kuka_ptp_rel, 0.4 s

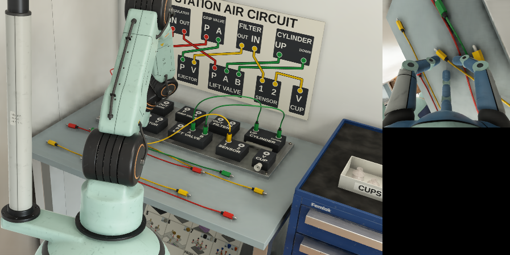R joints -7 30 113 48 46 41, 392 188 29, -14 53 -83, 22 -80 -55, 29, tips 0 -23 146, 19 12 147, -20 12 147. Torso joints 261. Base. Camera -994 -445 934, 84 24 -49, 30 -95 6

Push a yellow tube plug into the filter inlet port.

PTP_REL {A1 6.03, A2 7.02, A3 -3.03, A4 10.28, A5 15.00, A6 -13.32}
GRIP(28.1)
SET_thumb({thumb_x 0.0, thumb_y -2.4, thumb_z 1.5})
SET_index({index_x 4.5, index_y 2.1, index_z 1.7})
SET_middle({middle_x -4.5, middle_y 1.9, middle_z 1.7})
